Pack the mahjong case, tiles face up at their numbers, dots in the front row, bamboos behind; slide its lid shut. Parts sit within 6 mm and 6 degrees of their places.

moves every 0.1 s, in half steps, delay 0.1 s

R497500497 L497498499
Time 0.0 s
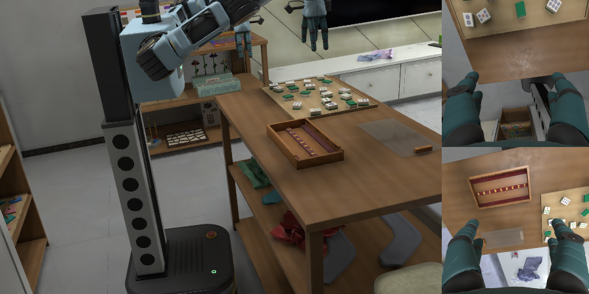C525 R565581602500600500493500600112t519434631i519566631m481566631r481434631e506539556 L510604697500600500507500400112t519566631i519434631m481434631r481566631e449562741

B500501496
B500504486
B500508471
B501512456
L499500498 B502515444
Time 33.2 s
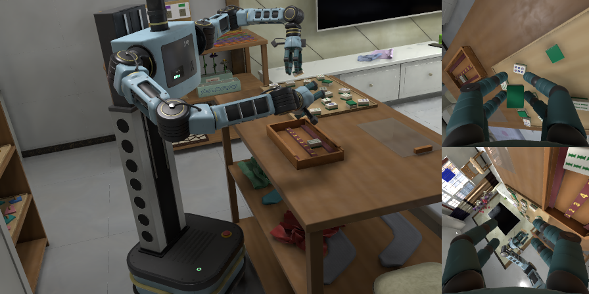C525 R558623585548531582431571514056t519464631i519536631m481535631r481464631e456605523 L557625678490590457534544583023t519520631i519480631m481478632r481522632e497577742

L502496336431556477500
L505496335431554482500
L506496330431554486500r500494498
L505498328433552492500m500506498
L501498324438548496500e608546397
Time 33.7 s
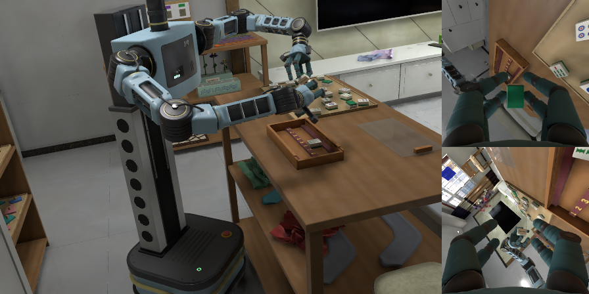C525 R558623588548530582431571515056t519464631i519536631m481535631r481464631e457606524 L558624646479566428565564540023t519520631i519480631m481479632r481522632e510581735

L497500321441544499500r500494498
L492500323448538500500
L487500332456532504500m500506498r500493498e573576366
L484500355468522503500e548578384
L483500383e528570408
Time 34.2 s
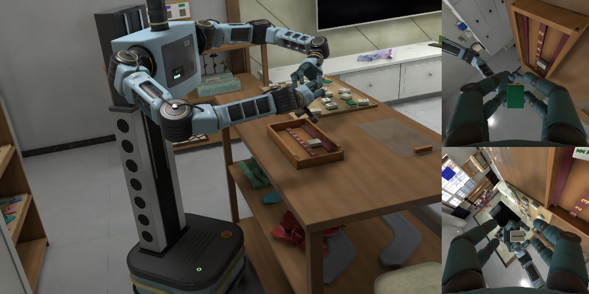C525 R558623588548530582431571515056t519464631i519536631m481535631r481464631e457606524 L557623614456537418571570494023t519520631i519480631m481479631r481521631e529591713

L485500424m500507498e513548440
Lr500492497
L495500483
hold
hold
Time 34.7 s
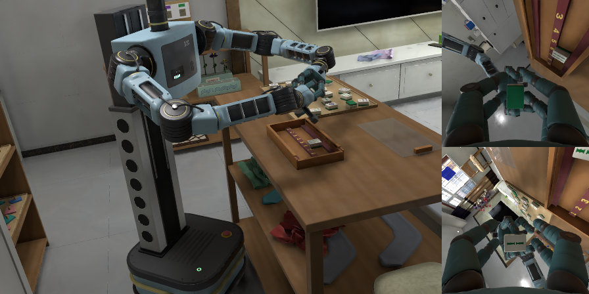C525 R558623588548530582431571515056t519464631i519536631m481535631r481464631e457606524 L555622598451530418569570484023t519520631i519480631m481479631r481521631e532600702

Lr500492498
Lm500508498
Lr500491498
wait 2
R498498501500502496500t500511500i500489500m500489500r500511500
R500498500499502494500t500503500i500495499m500495500r500505500 Lm500509498
R500498500499502494500t500504500i500496500
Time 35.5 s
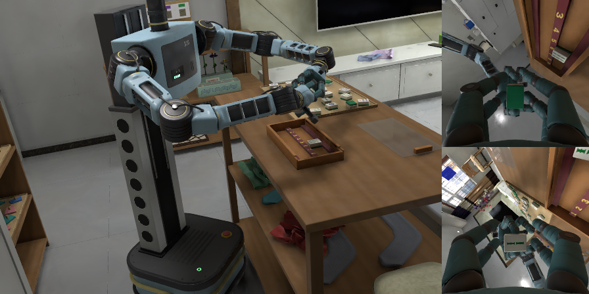C525 R558623588549529582431571515047t519469631i519532631m481532631r481468631e457606524 L555623598452530418570570485023t519520631i519480631m481479631r481521631e532600702

R500498500500502496500t500505500i500495500m500495500r500505500 Lr500490498
Rt500505500
Rt500505500i500495500 Lm500509497
Rt500501500 Lr500490497
Rt500505499i500492498m500491498r500508498
Rt500508497i500487496m500485496r500514496 Lm500510497
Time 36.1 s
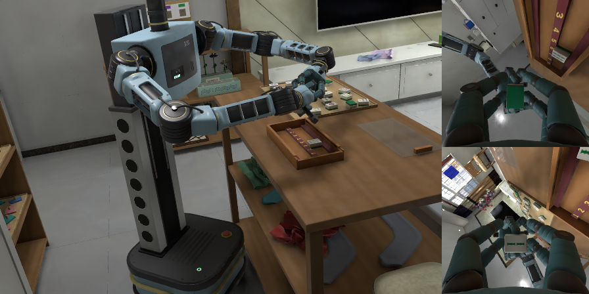C525 R559623588550528582433573516035t519474631i519526631m481527631r481473631e456606524 L555623598452530418570570485023t519520631i519480631m481479631r481521632e532600702

Rt500509497i500486495m500483495r500515495
Rt500498501i500504501m500498500r500501501
Rm500498500r500501501
Rt500494502m500497500
Lr500489496
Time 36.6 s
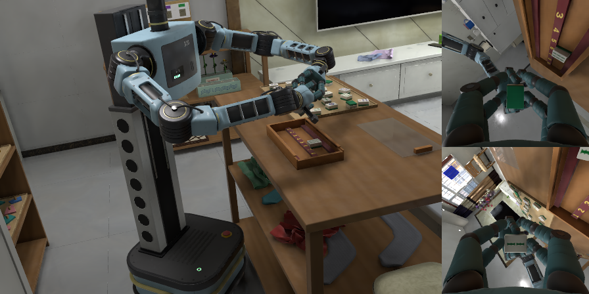C525 R559623588550528582433573516025t519478630i519519630m481527631r481474631e456606524 L555623598452530418570570485023t519520631i519480631m481479631r481521632e532600702

Rm500496500r500503500 Lt500506500i500494500m500505497r500495497
Rm500495499 Lt500516500i500483500m500492498r500507498
Rr500504499 Lm500490498r500510498
Rm500494499 Lm500487499r500512499
R496498500r500505499 Li500495500m500490501r500510501
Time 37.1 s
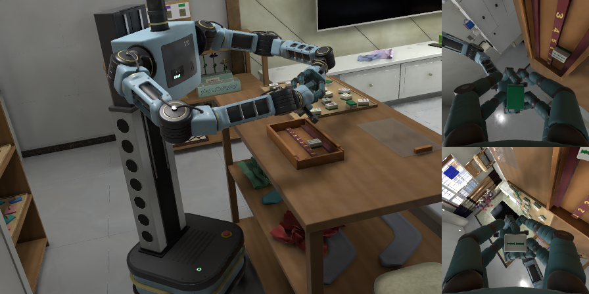C525 R559623588550528582433573516032t519476631i519524631m481526631r481473632e456606524 L555623598452530418570570485047t519532631i519469631m481475630r481525630e532600702

Lm500493501r500507501
Rm500494499r500506499
L499500507m500498501
R497500497499500498500m500493499 L502500519
R491506480497498497500r500507498 L507500541
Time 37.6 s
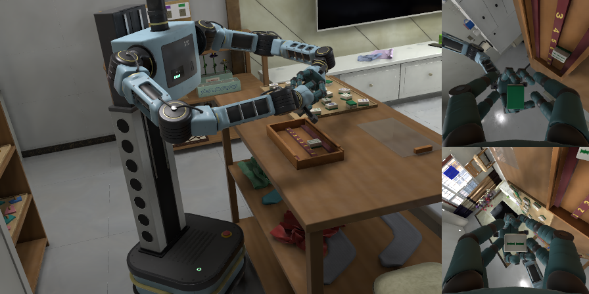C525 R558623588550528582433573516032t519476631i519524631m481526631r481474632e456606524 L555623599452530418570570485055t519536631i519464631m481464631r481535631e532600702

R485510465492496492500 L515498565502498499500
R485516470475488478500m500493499 L525500598509494496500
R488518488457476460500m500492498r500507498 L534502625516492491500e472466571
R493516509439464443500 L543504647520488487500e466458578
R497512523430454434500m500491498r500508498 L549508660526486485500e462456575
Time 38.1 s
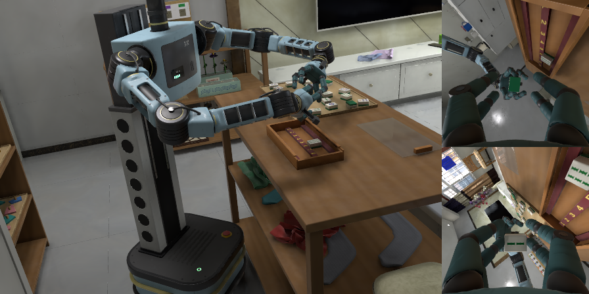C525 R557625584548533581443582501032t519476631i519524631m481526632r481474631e454607523 L560623614455535418572569490055t519536631i519464631m481464631r481535631e529598710

R498508531427448431500 L554510666530482483500e457456573
R500506535426444429500m500491498 L556512667533480481500e458458564
R499504538429440430500 L557512665534480479500e460460554
R497502538432436431500r500509498 L557514665536478478500
R496504541433430435500m500490497 L557514665537476475500
